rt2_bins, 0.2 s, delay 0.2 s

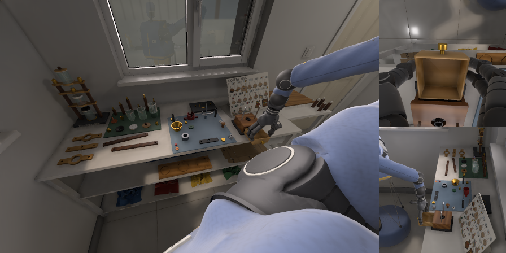R 255 -757 60, 0 -1 -100, 51 86 -1, 101, tips 0 -65 177, 15 59 178, -15 59 178. Base. Camera 115 -64 629, 57 -48 -66, -65 -76 0

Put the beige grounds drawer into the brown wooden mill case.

0 132 126 128 128 128 128 111 128 128 128 128 128 128 128 128 128 128 128 128
